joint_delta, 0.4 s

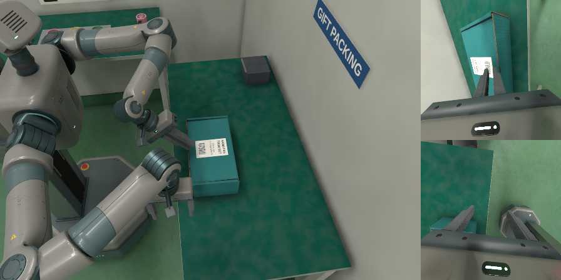R joints 127 73 -111 114 -75 99 -48, 476 -453 137, 0 0 -100, -100 3 0, 96. L joints 104 -10 -91 104 64 -99 21, 543 -195 123, 66 -2 -75, -75 2 -66, 12. Torso joints 539. Base. Camera 542 -828 977, 7 60 -80, 99 -12 0

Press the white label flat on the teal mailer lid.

R500500500499500500499500 L490516578294682528286500 B500500500
